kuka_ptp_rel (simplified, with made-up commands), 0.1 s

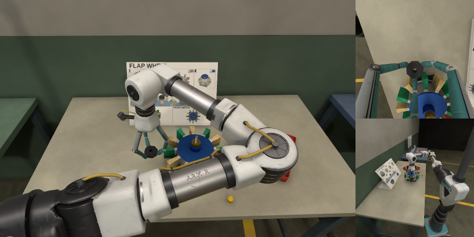R joints 61 102 -46 128 -78 94 -93, 305 -385 119, 0 0 -100, 54 -84 0, 41, tips 0 -26 198, 23 14 199, -24 14 199. Torso joints 292. Base. Camera -178 -308 752, 67 -26 -69, -35 -94 1

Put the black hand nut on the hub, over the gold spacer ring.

PTP_REL {A1 0.83, A2 1.93, A3 0.09, A4 -2.32, A5 1.13, A6 1.30, A7 -7.87}
GRIP(25.8)
